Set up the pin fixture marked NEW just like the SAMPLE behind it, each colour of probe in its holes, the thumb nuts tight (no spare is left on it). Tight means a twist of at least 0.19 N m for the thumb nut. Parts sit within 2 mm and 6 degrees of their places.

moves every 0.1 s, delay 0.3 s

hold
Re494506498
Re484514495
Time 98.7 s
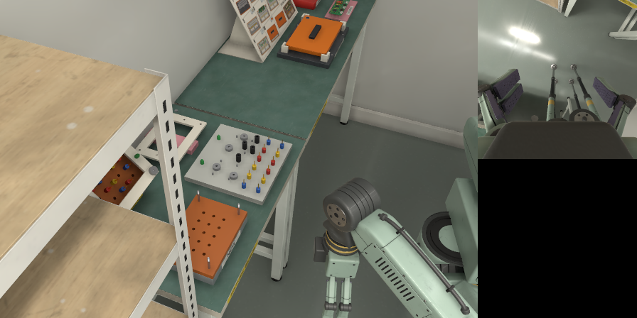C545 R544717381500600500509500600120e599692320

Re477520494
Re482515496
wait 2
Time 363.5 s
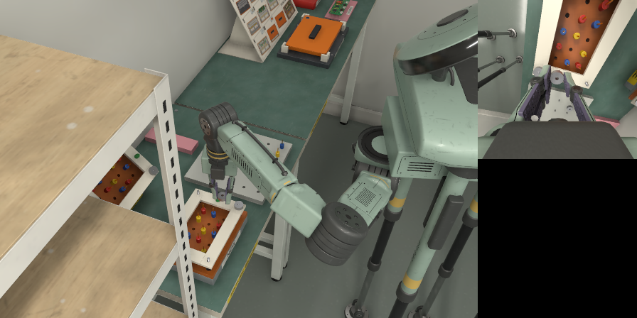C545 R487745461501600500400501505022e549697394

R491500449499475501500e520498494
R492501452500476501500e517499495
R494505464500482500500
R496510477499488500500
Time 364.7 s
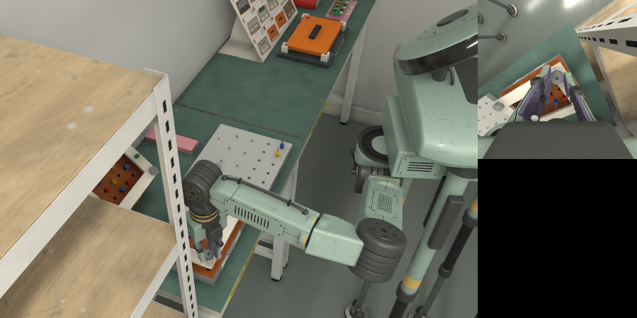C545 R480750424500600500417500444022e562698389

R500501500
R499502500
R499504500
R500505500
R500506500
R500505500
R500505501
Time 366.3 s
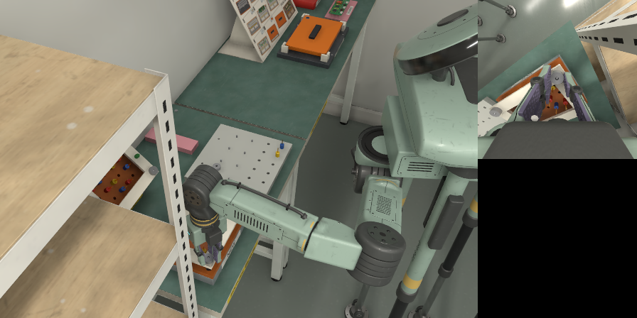C545 R480753424500600500408500462022e561702387

R500501501500555500500
R500501500500555500500e497511498
R500501500501556500500e501499500
R501501500501554500500e501499500
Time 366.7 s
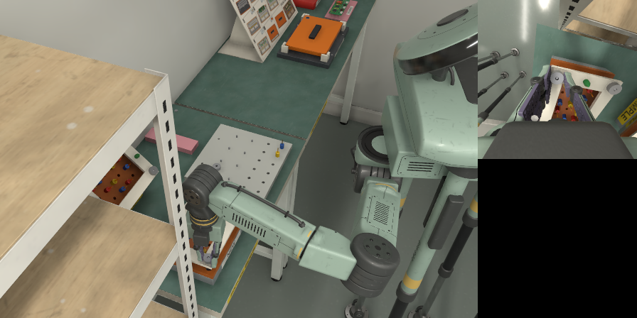C545 R480753424500600500407500537022e559709386

R501501500500555500500e500503499
R501501500500555500500e501499500
R501501500500555500500e501500500
R501501500500553500500e500504499
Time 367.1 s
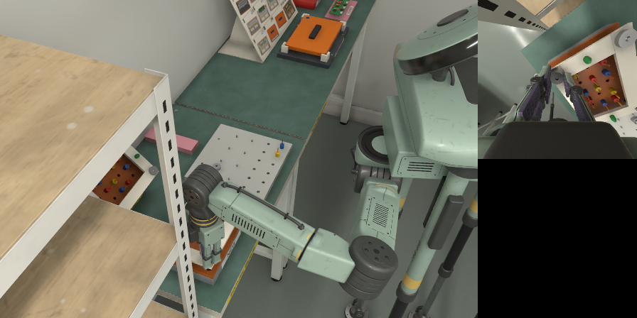C545 R480753424500600500461500592022e559710386

R501501500500554500500e501498500
R501501500500555500500e500500500
R501501500500554500500e500504499
R501501499500554500500e502498500
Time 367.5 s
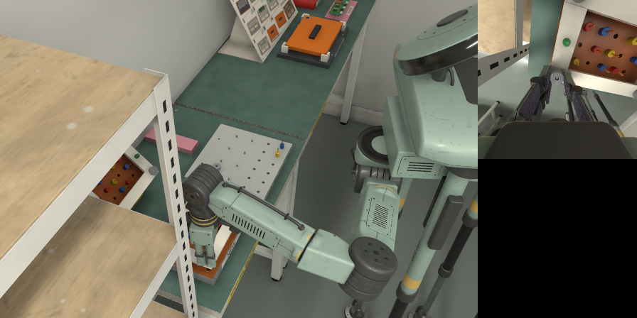C545 R480753425500600500538500593022e560709386

R501501499500554500500e501500500
R500501499500554500500e500504499
R500501499500555499500e501498500
R500501499500555500500e500499500
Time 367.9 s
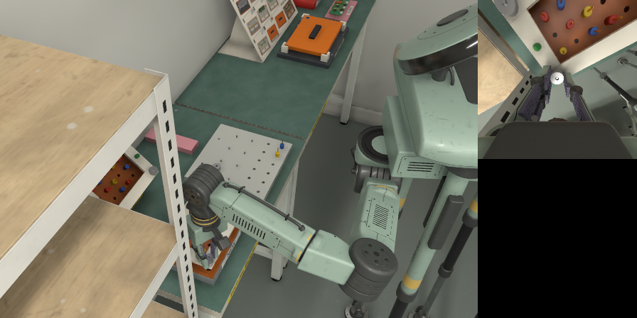C545 R480753425500600500592500540022e560709386

R500501499500554500500e500504499
R500501499500555500500e500498501
R500501499500554500500e500500500
R500501499500554500500e500503499
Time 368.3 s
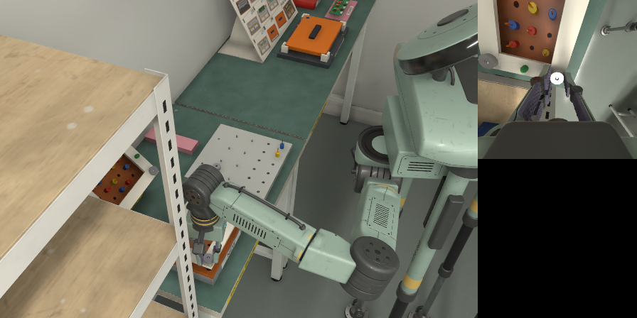C545 R480753424500600500593500463022e560710385

R500501499500554500500e499498501
R500501500500554500500e500500500
R500501500500551500510
R500501500500535500500e497508499
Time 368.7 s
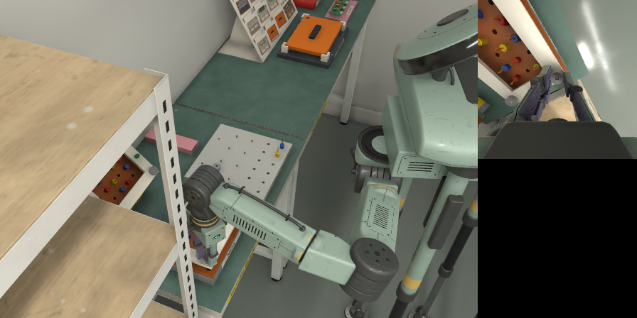C545 R480753424500600500540500408022e560709386

R500501500500513500500
R500500500500482500500
R500500500500458500500e503489502
R500500500500446500500
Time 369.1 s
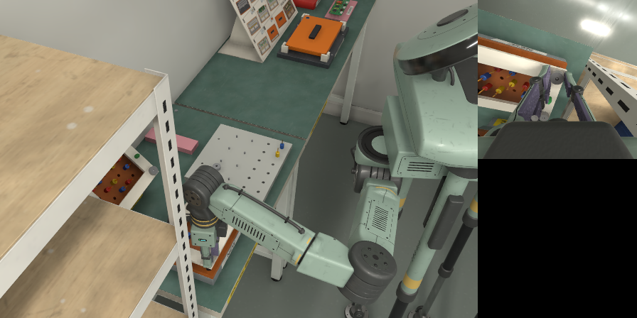C545 R480754424500600500481500402030e559711385

R500499500500443500500e505481504
R500500500500443500500
R500500500500444500500e504482505
R500500500500443500500
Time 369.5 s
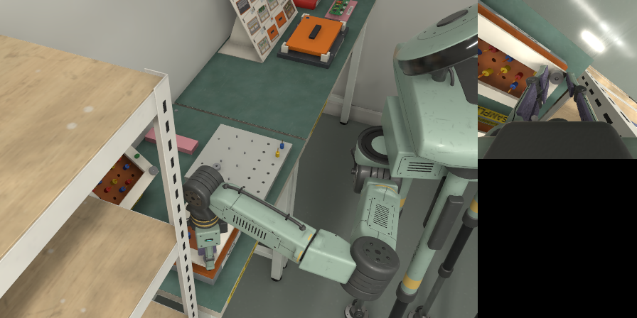C545 R480754424500600500539500408032e561706386

R500499500500445500500
R500500500500443500500e501497501
R500500500500444500500
R500500501500443500500e499503499
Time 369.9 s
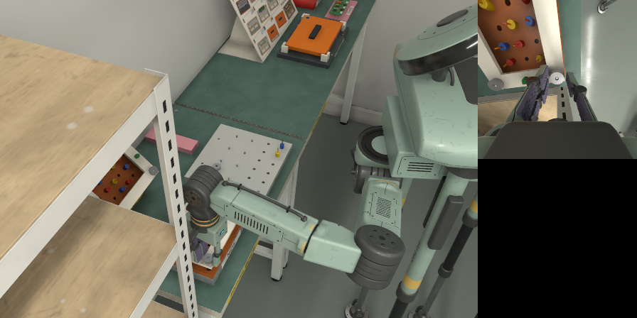C545 R480754424500600500594500465032e562700388

R500499500500445500500
R500500500500444500500e499505498
R500500500500444500500
R500501501500444500500e499501500
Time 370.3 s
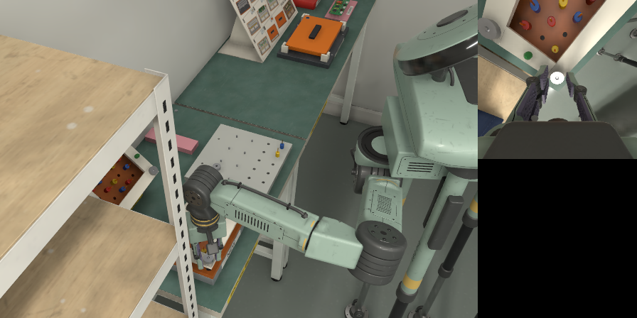C545 R480753424500600500590500543032e562700388

R500500500500444500500e499501500
R500500500500445500500
R500500500500443500500e499501500
R500500500500443500500
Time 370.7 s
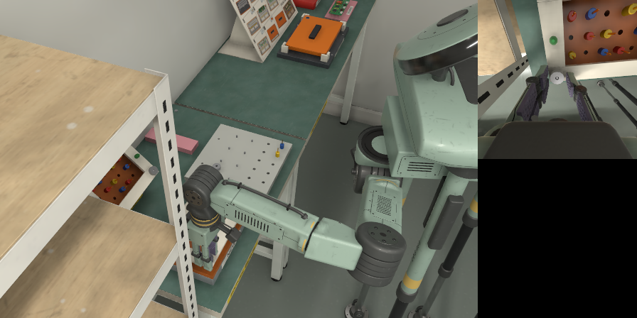C545 R480754424500600500532500595032e562700388

R499500500500444500500e498504499
R499499499500444500500
R500500500500443500500
R500500500500444500500e500500500
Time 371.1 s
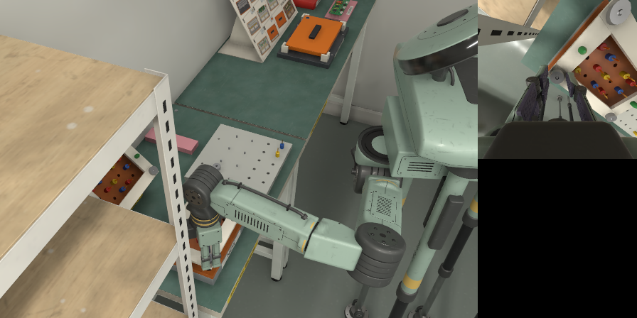C545 R480754424500600500454500589032e562700388

R500500500500444500500
R500500500500445500500e499504499
R500500499500445500500
R500500500500444500500
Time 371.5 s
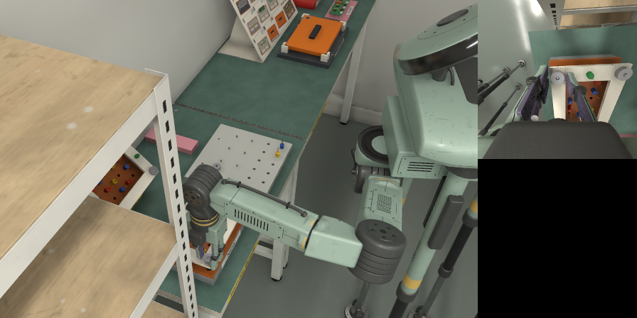C545 R480753425500600500403500526032e562699388

R500500499500446500483
R500500500500464500500
R500500500500483500500
hold
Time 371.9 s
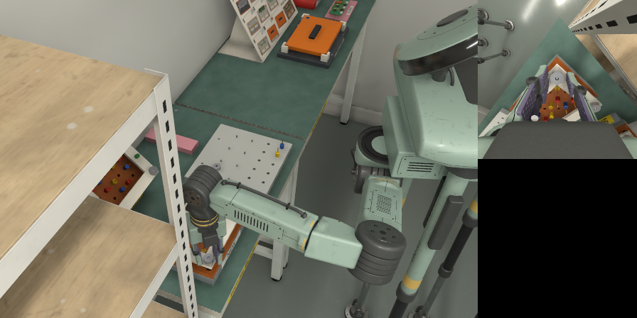C545 R480753424500600500414500450032e563697389

R500500500500499500500
hold
hold
R500499501500522500490e499507497
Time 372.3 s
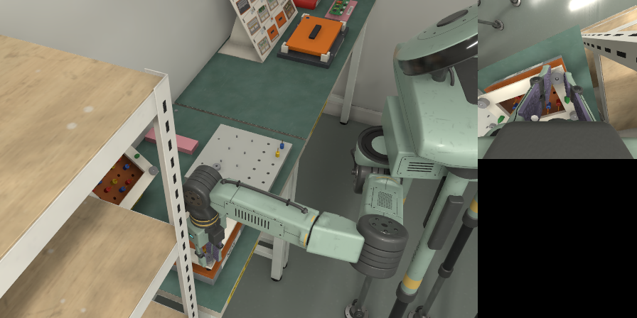C545 R480753424500600500428500430023e563696390

R500500501500545500500e497514495
R500500501500555500500
R500500501500557500500e496518494
R500500501501557500500
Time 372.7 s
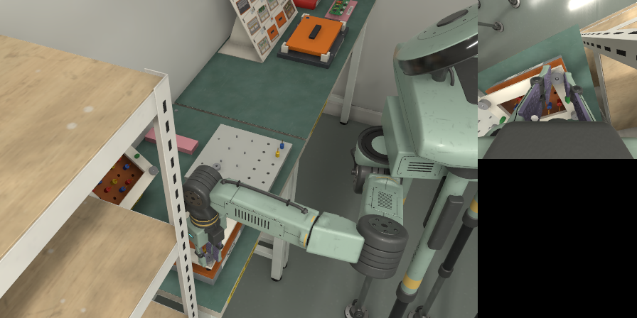C545 R480754424500600500416500446022e562698389

R500500501501556500500e496516496
R501500501500556500500
R501500501500556500500
R501499501500557500500e496511498
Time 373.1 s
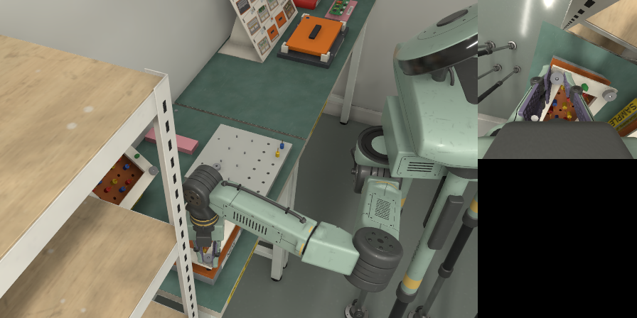C545 R480754424500600500403500523022e561706386

R501499500501556500500e502497500
R501499500501557500500e501498500
R501499500500555500500e498503500
R501499500500556500500e501499500
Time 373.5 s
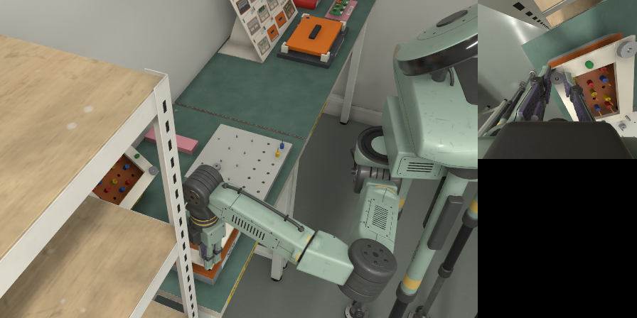C545 R480754424500600500450500586022e560709386

R501499500500557500500e500500500
R501499500500557500500e499502500
R501499499500556500500e500497501
R501499499500556500500e500500500
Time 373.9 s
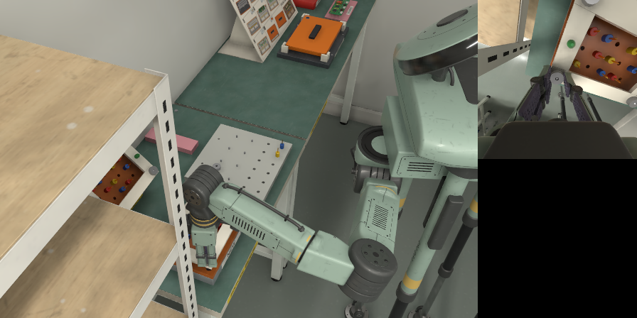C545 R480754425500600500527500596022e560710386

R501499499500556500500e502497500
R501499499500556500500e501496501
R500499499500556500500e499502500
R500499499500557500500e499501500
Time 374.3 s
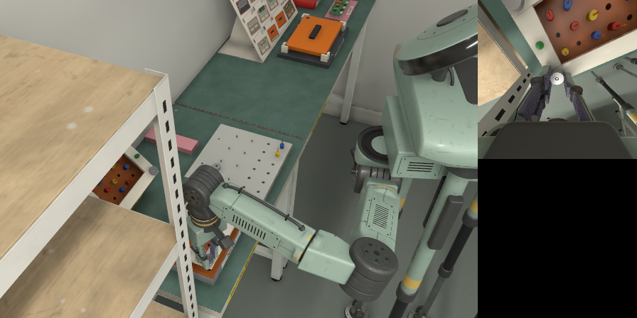C545 R480754425500600500588500547022e560710386

R500499499500555500500e501497500
R500499499500556500500e499501500
R500499499500555500500e500500500
R500499499500556500500e500497501
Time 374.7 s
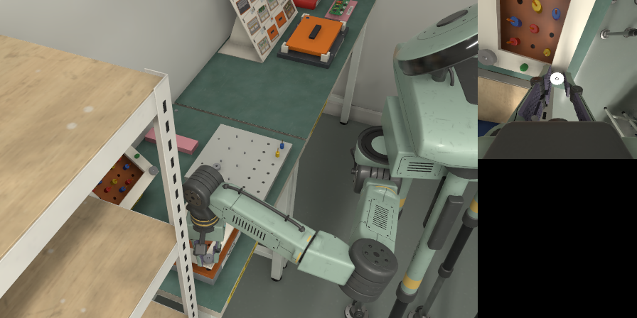C545 R480754425500600500595500468022e560709386

R499499499500555500500e499501500
R499499500500555500500
R499499500500553500510e496513498
R500499500500536501500
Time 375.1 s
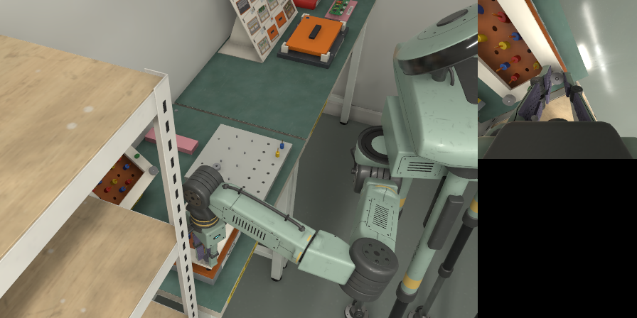C545 R480754424500600500544500410022e560710386

R500499500500514500500
R500501500500483500500
R500501500500458500500e504490501
R500500500500445500500
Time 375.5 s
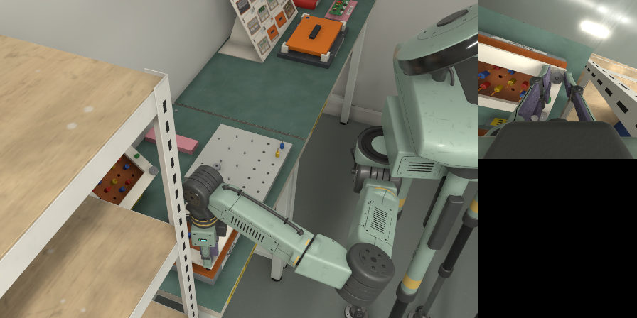C545 R480753424500600500484500401030e558714385

R500499500500443500500e505483503
R500500500500444500500
R501500500500444500500e506483503
R500500501500444500500e505482504
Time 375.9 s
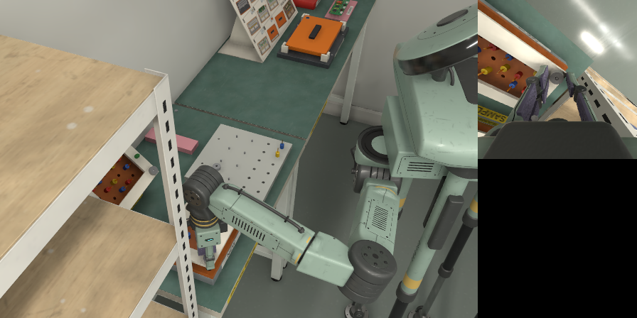C545 R480754424500600500541500409032e560709386

R500499501500443500500
R500500500500443500500
R500500500500443500500e502496501
R500500500500443500500
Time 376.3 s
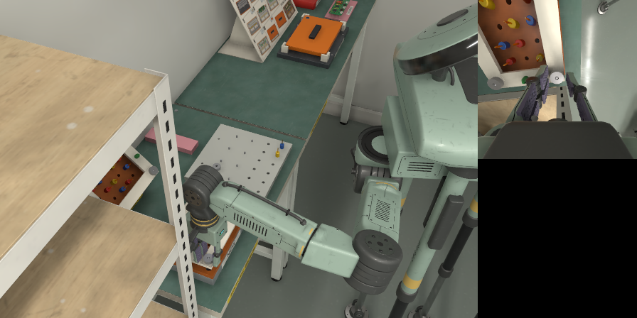C545 R480754424500600500594500466032e562702387

R500500500500444500500e501497501
R500500500500443500500e501499500
R500500500500443500500
R500500500500444500500e499503499
